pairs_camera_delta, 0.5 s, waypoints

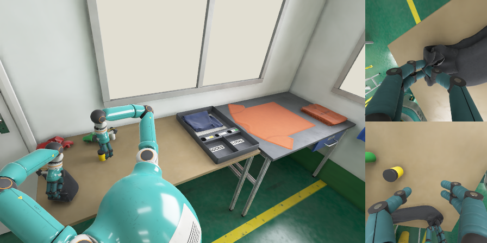R -432 171 1081, -8 83 55, 68 45 -58, 59, tips 0 -39 145, 12 37 147, -12 38 147. L -613 359 946, -8 98 21, -3 -21 98, 0, tips 0 5 142, 12 -8 145, -12 -7 145. Base. Camera 1727, 8 -83 -55

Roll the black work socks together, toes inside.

R: position x=+0 y=+0 z=+0 grip=+1 thumb thumb_x=+0 thumb_y=+0 thumb_z=+0 index index_x=+0 index_y=+0 index_z=+0 middle middle_x=+0 middle_y=+0 middle_z=+0 | L: position x=+0 y=-11 z=+18 rotation rx=-11.0 ry=-1.5 rz=-1.5 thumb thumb_x=+0 thumb_y=-15 thumb_z=-8 index index_x=+0 index_y=+14 index_z=-7 middle middle_x=+0 middle_y=+14 middle_z=-7 | base forward=+0 left=+0 turn_left=+0.0
